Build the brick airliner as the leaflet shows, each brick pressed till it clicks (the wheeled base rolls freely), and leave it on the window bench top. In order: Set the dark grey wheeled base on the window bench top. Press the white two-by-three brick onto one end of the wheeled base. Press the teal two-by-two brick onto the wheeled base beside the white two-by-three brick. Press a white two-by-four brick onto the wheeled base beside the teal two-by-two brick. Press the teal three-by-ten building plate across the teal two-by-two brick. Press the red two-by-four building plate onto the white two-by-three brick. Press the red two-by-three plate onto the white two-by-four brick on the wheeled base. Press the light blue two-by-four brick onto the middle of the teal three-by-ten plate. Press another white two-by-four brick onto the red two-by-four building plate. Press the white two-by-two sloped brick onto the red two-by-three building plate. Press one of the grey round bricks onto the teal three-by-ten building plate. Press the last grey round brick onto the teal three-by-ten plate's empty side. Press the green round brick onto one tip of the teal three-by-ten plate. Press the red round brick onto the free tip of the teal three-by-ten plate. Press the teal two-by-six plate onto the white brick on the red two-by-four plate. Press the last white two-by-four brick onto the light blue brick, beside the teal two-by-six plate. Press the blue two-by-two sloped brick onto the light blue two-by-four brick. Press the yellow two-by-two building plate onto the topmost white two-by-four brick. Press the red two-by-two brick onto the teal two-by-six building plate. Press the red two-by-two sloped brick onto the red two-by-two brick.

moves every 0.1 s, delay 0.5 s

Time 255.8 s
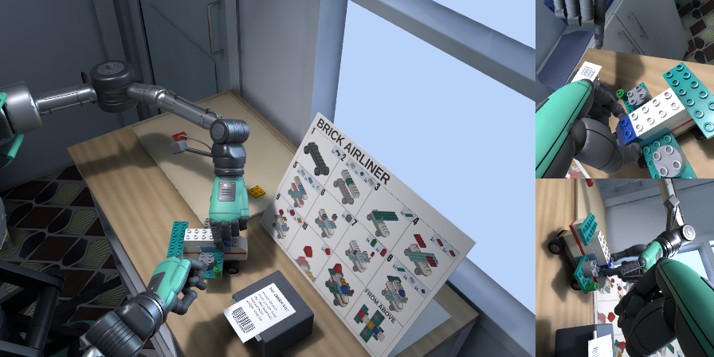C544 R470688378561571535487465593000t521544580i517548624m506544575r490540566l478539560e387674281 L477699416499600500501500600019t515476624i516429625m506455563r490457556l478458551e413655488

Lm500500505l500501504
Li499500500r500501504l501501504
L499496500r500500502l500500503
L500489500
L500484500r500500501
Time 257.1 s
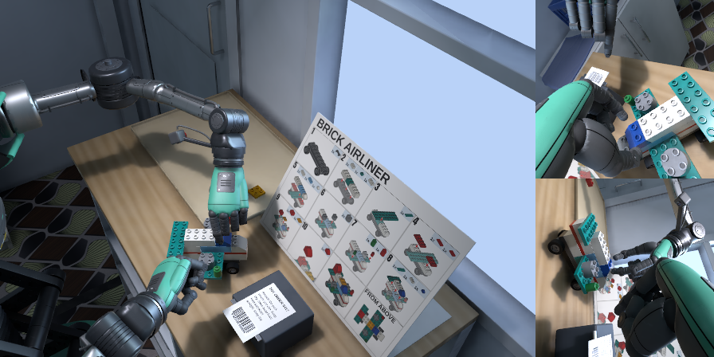C544 R470688378561571535487465593000t521544580i517548624m506544575r490540566l478539560e387674281 L477692416499600500501500600024t515481624i515426625m506457574r490460566l478461559e413653488

Lt500518501i500483501
Lt500526500i500474499
Lt501523498i501477497
Lt501516497i501485497
hold
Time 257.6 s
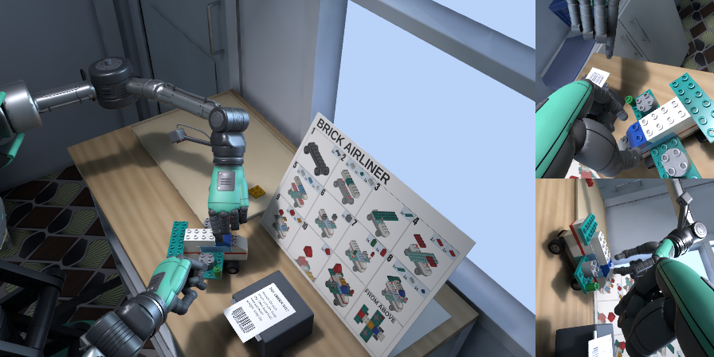C544 R470688378561571535487465593000t521544580i517548624m506544575r490540566l478539560e387674281 L477692416499600500501500600026t515482624i515424626m506457574r490460566l478461559e413652488

Lt500504499
hold
hold
L499492509500497500500t500489502i500512502
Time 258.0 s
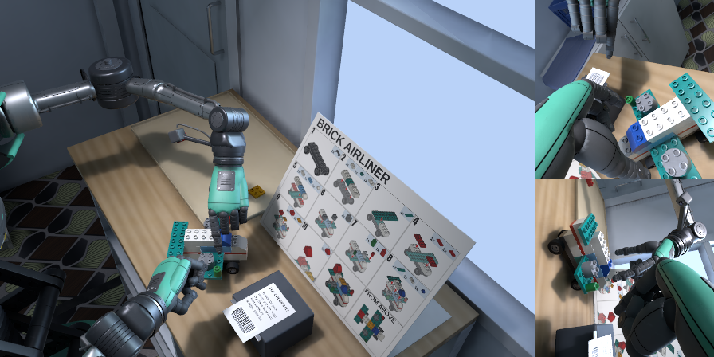C544 R470688378561571535487465593000t521544580i517548624m506544575r490540566l478539560e387674281 L477692416499600500501500600067t515508624i515397624m506457574r490460566l478461559e413652488

L498486520500494500500t500484501i500517499
L498486536500489499500t500484499i500517496e483492528
L498492549500484500500t500489493i500513488e475494536
L503496559500480500500t500490487i501512485e472498536
L509500562500479500500t501489485i501511488e475500529
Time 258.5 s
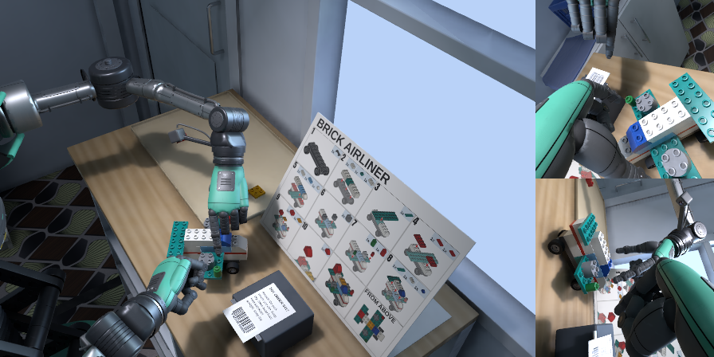C544 R470688378561571535487465593000t521544580i517548624m506544575r490540566l478539560e387674281 L477692416499600500501500600072t515512623i515394623m506457574r490460566l478461559e413653488

L518504560500479500500t501489488i501510493e481501520
L525510557501479500500t501487493i501509498e487502512
L530520550501480500500i500505500
L530531543501482500500t500492499i500505500
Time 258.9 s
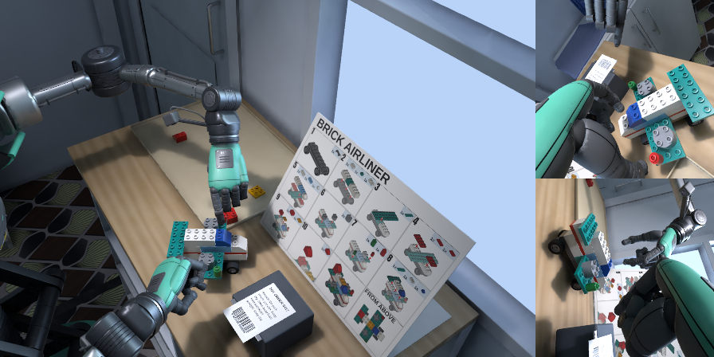C544 R470688378561571535487465593000t521544580i517548624m506544575r490540566l478539560e387674281 L476687433500600499482501598041t515493621i516417617m506457574r490460566l478461559e403650502

L523542531501487500500t500499500i500501500
L516545520500492500500t500501499i501505498m500500499r500500499l501500499
L509539509500496499500t500502500i500503500m500500501r499500500l501500500
L504529503t500497500
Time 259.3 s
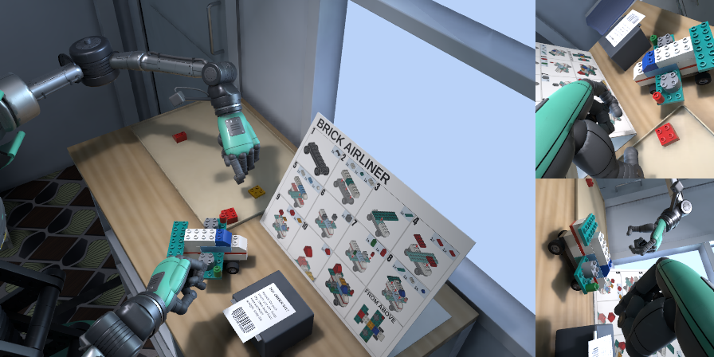C544 R470688378561571535487465593000t521544580i517548624m506544575r490540566l478539560e387674281 L484689458500600499453501588021t517479607i517430607m506457574r490460566l478461559e398651508

L500516500t501496501i500500501r500500501l500500501e500502500
Lt501496500e499498501
Lt501497499i501504499m500499499r500500499l500500499
Lt500499500i500501500m500499500r500500499l501500500
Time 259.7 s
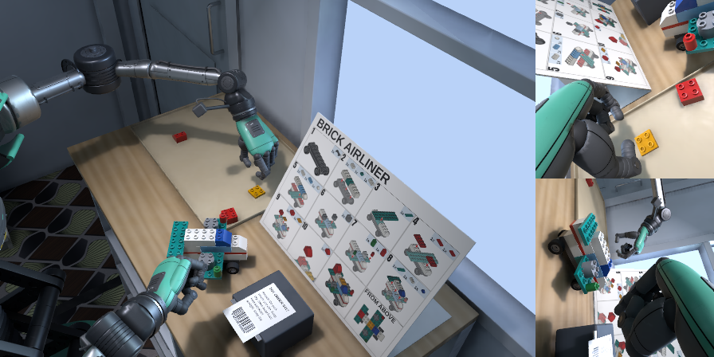C544 R470688378561571535487465593000t521544580i517548624m506544575r490540566l478539560e387674281 L493706470499600499439500579015t517476606i517434607m506457573r490460566l479461559e399658507

Lt500499499i500503499m500500499
Lt500500501i500498501m500500501r500500501l500500501
L500504499i500498500
L500512499
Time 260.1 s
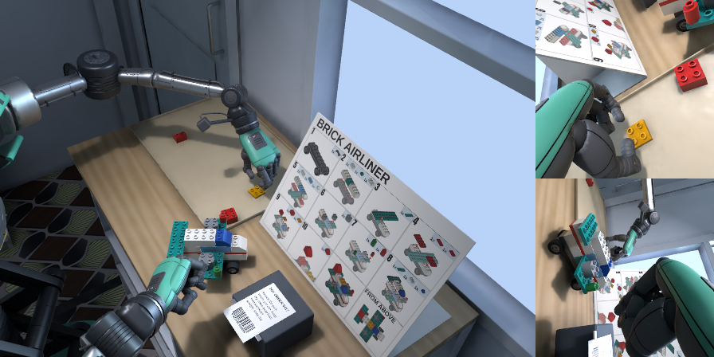C544 R470688378561571535487465593000t521544580i517548624m506544575r490540566l478539560e387674281 L494712470500600500438501579011t517472606i518434608m506457575r490460566l479461560e399659507

L500518499
L500519499500499501500
L500513499
L500506500
hold
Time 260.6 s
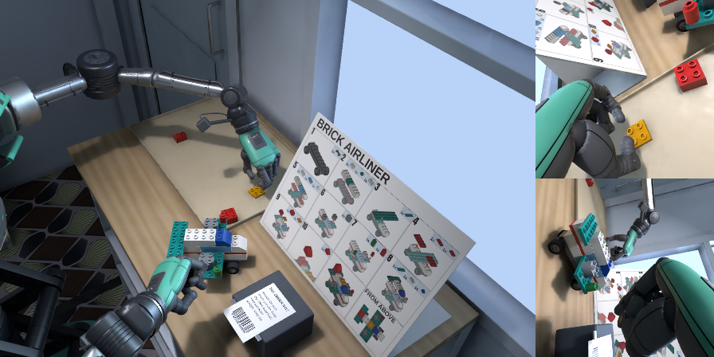C544 R470688378561571535487465593000t521544580i517548624m506544575r490540566l478539560e387674281 L494713470501600500438501579010t518471606i518436608m506457574r490460566l479461560e399659507

Lt500501500
hold
Lt499500500i500504501
hold
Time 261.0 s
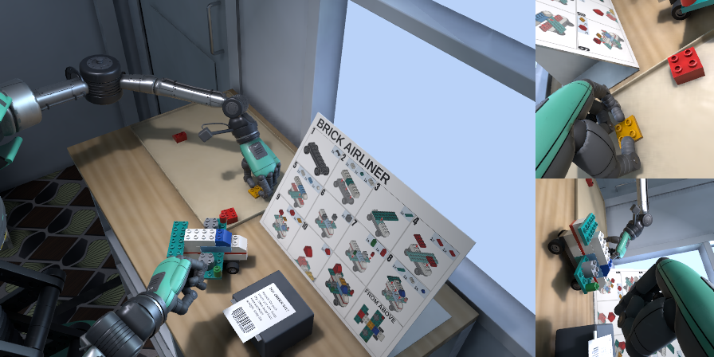C544 R470688378561571535487465593000t521544580i517548624m506544575r490540566l478539560e387674281 L494720469500600500438500578010t518471606i518435607m506456575r490460566l478461560e400662506

Li500504501
Li500504501
Li500504500
Lt501496499i500502499m500500499r500500499l500500499
Lt501492497i501505497m500500497r500500497l501500497
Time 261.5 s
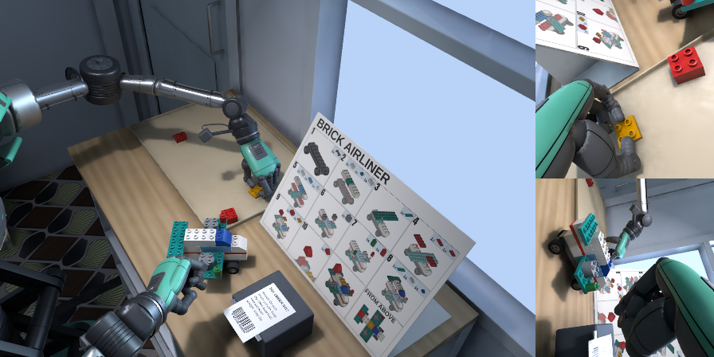C544 R470688378561571535487465593000t521544580i517548624m506544575r490540566l478539560e387674281 L494720469500600500438500578010t517471606i518436607m506456575r490460566l478461560e400662506

Lt502489496i502508496
Lt502491496m500500497r500500497
Lt502490496i502510496m500500497r500500497l501499497
Lm500500497
Lm500500497r500500497
Lm500500497r500500497l500500498
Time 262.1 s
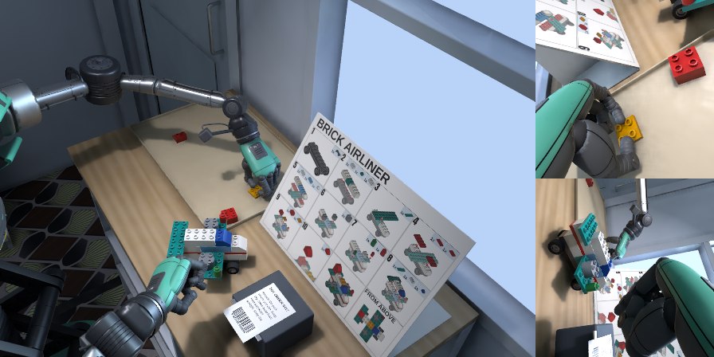C544 R470688378561571535487465593000t521544580i517548624m506544575r490540566l478539560e387674281 L494720469500600499438500578008t517470607i518438608m506456572r490460564l479461558e400662506

L499501499
L499495499m500500497r500499497l500500498
L499485499
L499471498500501500500t501490495m500500497l500499498
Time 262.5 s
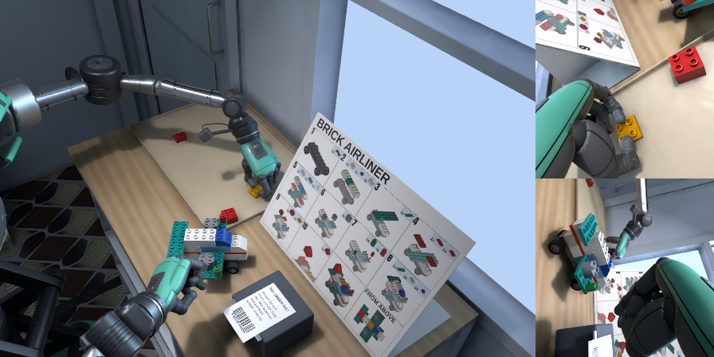C544 R470688378561571535487465593000t521544580i517548624m506544575r490540566l478539560e387674281 L494719470500600500438500578007t517470607i519438608m506456569r490460561l479460555e400662506

L497461494501502500500
L494455486501505500500m500499498r500499499e499481501
L489454476500509500500e501481499
L484461465500513500500e503485497
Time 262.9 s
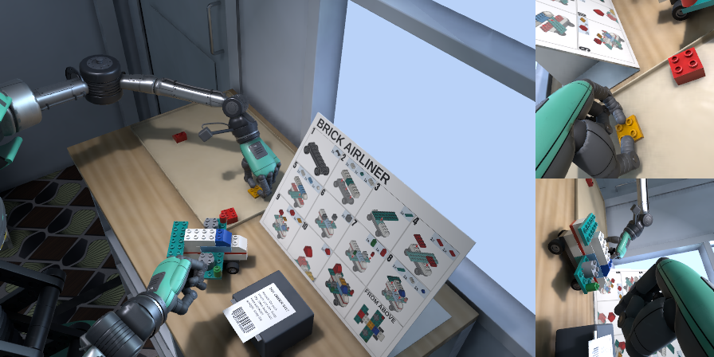C544 R470688378561571535487465593000t521544580i517548624m506544575r490540566l478539560e387674281 L494718469500600500438500578007t517470607i519438608m506456566r490460558l479460553e400662506

L480471456500516500500r499499499l500499500e506490494
L478482451499518501500e507494492
L477490448499519501500
L476497447500519500500
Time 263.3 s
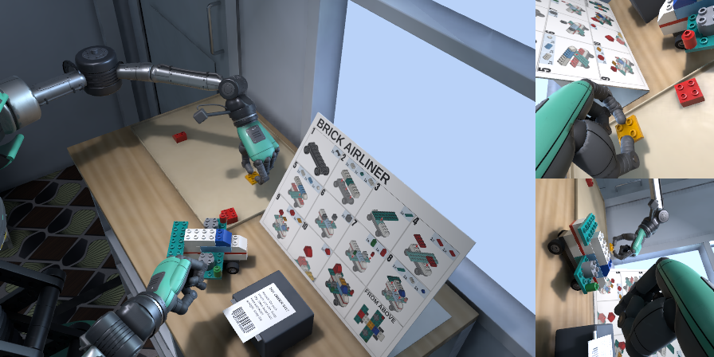C544 R470688378561571535487465593000t521544580i517548624m506544575r490540566l478539560e387674281 L492702465500600500442500581008t517470607i519438608m507456563r490459557l478459551e399656507

L476499447500519500500
L477500450499518500500e514500483
L479500455499516501500e513499483
L483502465500513500500e511501485
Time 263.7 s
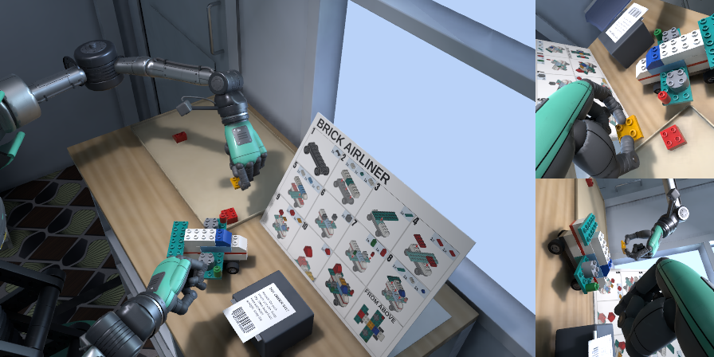C544 R470688378561571535487465593000t521544580i517548624m506544575r490540566l478539560e387674281 L483691444500600500466500594008t517470607i519438608m506455563r490458556l478458551e403651503

L489507476500509500500e507503489
L494507487499505500500
L497505495
hold
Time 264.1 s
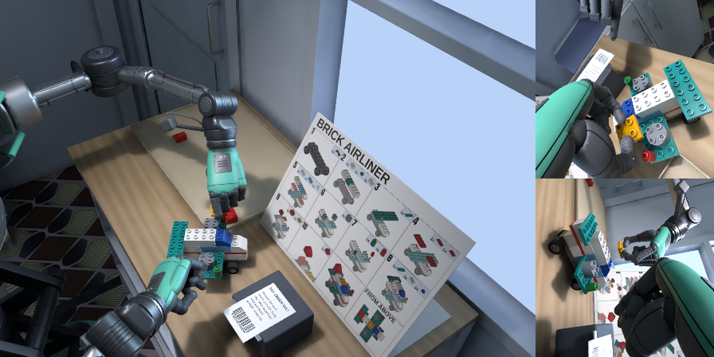C544 R470688378561571535487465593000t521544580i517548624m506544575r490540566l478539560e387674281 L473691423500600500491500600008t517470607i519438608m506455563r490458556l478458551e408651497

hold
hold
L501501500499500501500
L501503500
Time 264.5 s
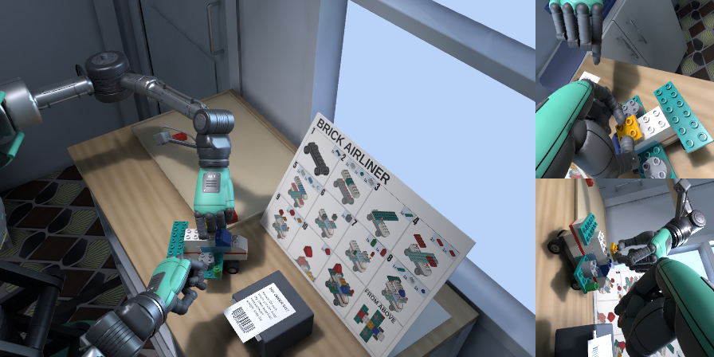C544 R470688378561571535487465593000t521544580i517548624m506544575r490540566l478539560e387674281 L470693416500600500500500600008t517470607i519438608m506455563r490458556l478458551e410652494

L501503500499500501500
L500502500
L500502499
hold
L500501500
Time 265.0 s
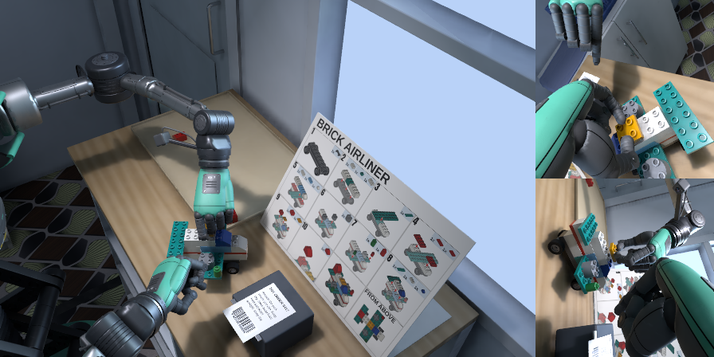C544 R470688378561571535487465593000t521544580i517548624m506544575r490540566l478539560e387674281 L470694416499600499500501600008t517470607i519438608m506455563r490458556l478458551e410653493

L499501500
L499502500
hold
hold
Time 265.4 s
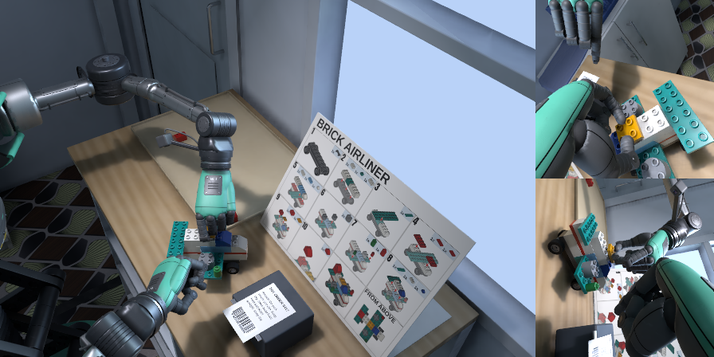C544 R470688378561571535487465593000t521544580i517548624m506544575r490540566l478539560e387674281 L470695415499600498500502600008t517470607i519438608m506455563r490458556l478458551e410654493

L500501501
hold
L500501500
hold
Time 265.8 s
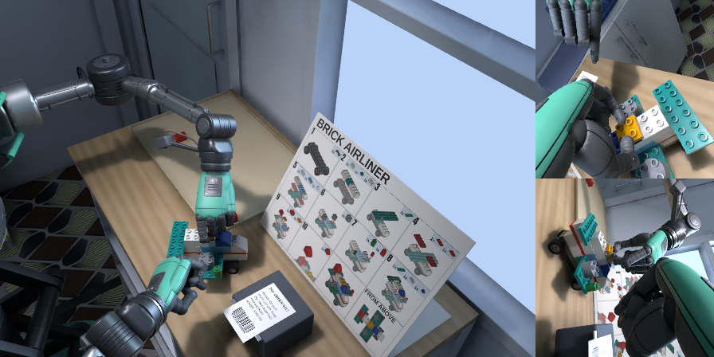C544 R470688378561571535487465593000t521544580i517548624m506544575r490540566l478539560e387674281 L470695415499600498500502600008t517470607i519438608m506455563r490458556l478458551e410654493

hold
L500504500
L500508500
L500511500
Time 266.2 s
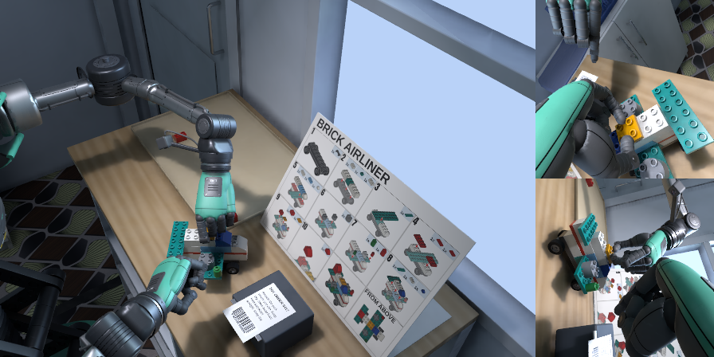C544 R470688378561571535487465593000t521544580i517548624m506544575r490540566l478539560e387674281 L470696415499600498500502600008t517470607i519438608m506455563r490458556l478458551e410654493

L500513500
hold
hold
L500506500
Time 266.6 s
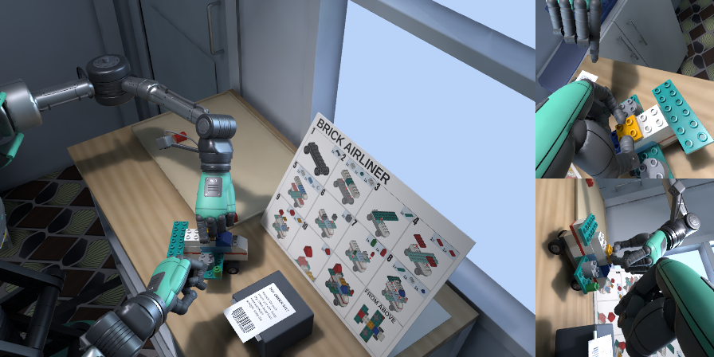C544 R470688378561571535487465593000t521544580i517548624m506544575r490540566l478539560e387674281 L470696415499600498500502600008t517470607i519438608m506455563r490458556l478458551e410654493

L500501500
L500500500
hold
hold
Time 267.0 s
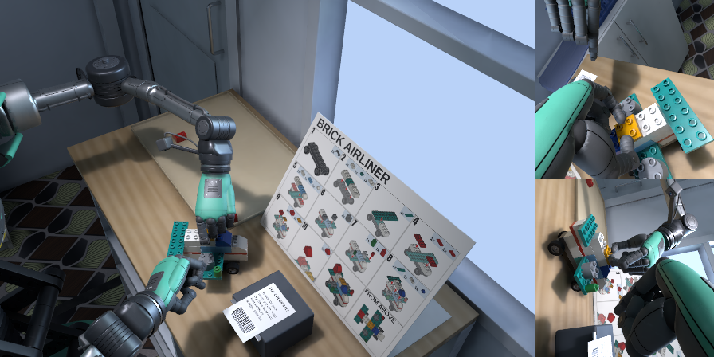C544 R469687379561571535487465593000t521544580i517548624m506544575r490540566l478539560e387674281 L470697415499600498500502600008t517469606i519438608m506455563r490458556l478458551e410655493

hold
hold
hold
R501500505500501506500 L500500500t501495497i501506497
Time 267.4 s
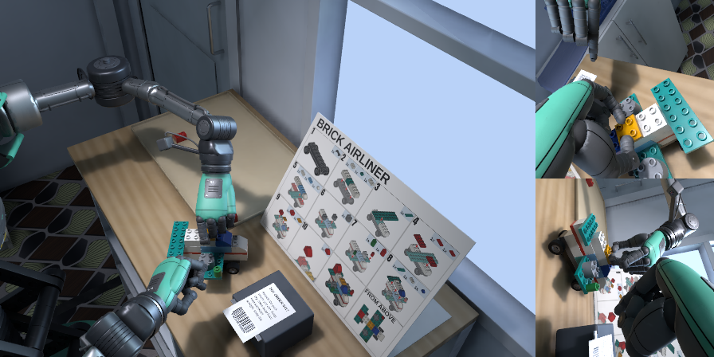C544 R470688378561571535487465593000t521544580i517548624m506544575r490540566l478539560e387674281 L470696415498600498500502600008t517470607i519438608m506455563r490458556l478458551e410655493

R501499511500501512500 L500499500t500499500i500501500
R503498516501501518500 L500498500t500501500i500499500
R503498520502501523500 L500496501t500502500i500498500
R504498524504501527500 L501490503500499500500t500503501i500497500
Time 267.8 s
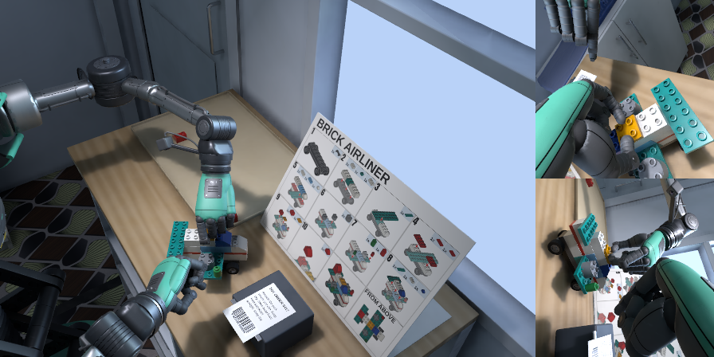C544 R470688378561571535487465593000t521544580i517548624m506544575r490540566l478539560e387674281 L470696415499600498500502600008t517470607i519438608m506455563r490458556l478458551e410655493

R504498526506502529500e530502525 L502484507500497500500t500502500
R504499526507502529500 L505486521500493500500i499498500m500501504r500502502l500501501e492492512
R504500525509502529500 L508493535501488499500t500500499m500500506r500501504l500500503e486494520
R503501526511501528500 L511499546501484499500m500500506l500501504e481497525
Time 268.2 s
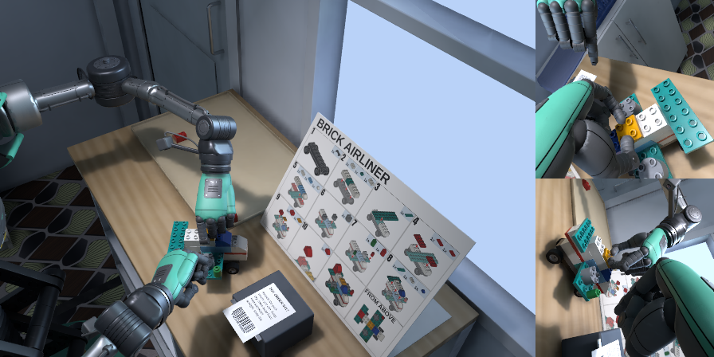C544 R470688383547581535495462593000t521544580i517548624m506544575r490540566l478539560e396676287 L470696415498600499500501600008t517470607i519438608m506455563r490458556l478458551e410655493

R503501526513501527500 L512505550501483500500i500500499m500500506r500501506l501503504e480500524
R503501526514502526500 L512516548501484500500t500499500m500501505l501502505
R503502525515502525500 L510527540501486500500m500501504r500501505
R502503523516502523500 L506536528501491500500r500500502
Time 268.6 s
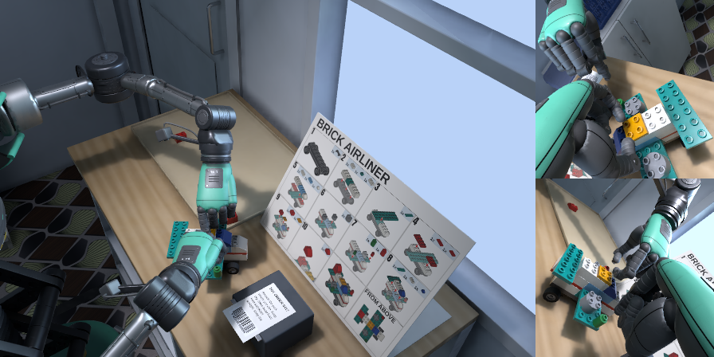C544 R470688393515590541512457590000t521544580i517548624m506544575r490540566l478539560e405677295 L471692419499600499495501600012t517472607i518435608m506456564r490458556l478458551e409653496

R502504520515501519500 L503536516500495499500m500500501r500500502l501500502
R502505515512501514500 L501531506
R501505510509501510500 L500523502500499500500
R500503505505501505500 L500512500
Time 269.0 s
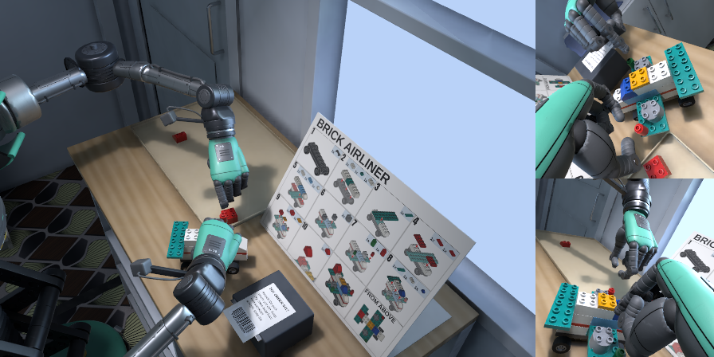C544 R470687406477578559534450580000t521544580i517548624m506544575r490540566l478539560e412683308 L477695441500600500470500595011t517472607i518435608m506456572r490460563l478461557e399654507

hold
hold
hold
R499500500500500500500 L500506499e501498499
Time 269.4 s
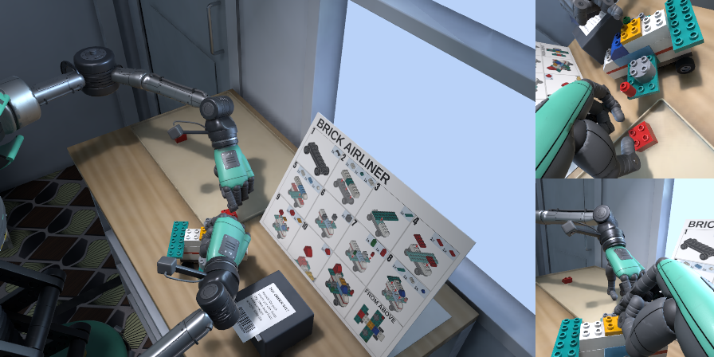C544 R471689414460557572548446569000t521544580i517548624m506544575r490540566l478539560e412690315 L478709448500600500463500593011t517471607i518435607m506457574r490460566l479461560e397659508

L500512499
L500513499
R500500500 L499511499501500499500
L500506500
